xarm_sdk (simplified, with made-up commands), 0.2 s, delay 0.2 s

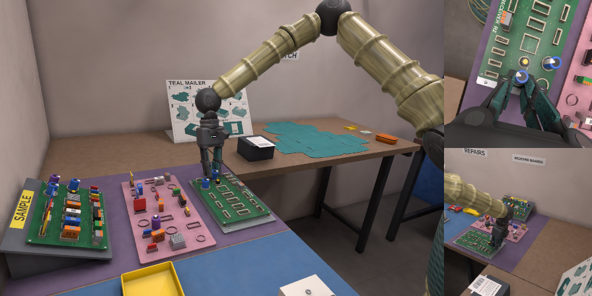R 652 -457 37, -11 24 -96, 90 43 0, 20. Base. Camera 651 370 448, -3 -93 -37, -100 1 6
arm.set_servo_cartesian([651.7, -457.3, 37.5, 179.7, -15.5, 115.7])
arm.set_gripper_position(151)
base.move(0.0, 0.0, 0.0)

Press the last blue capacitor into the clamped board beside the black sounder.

arm.set_servo_cartesian([652.1, -457.0, 37.4, 179.7, -15.5, 115.7])
arm.set_gripper_position(265)
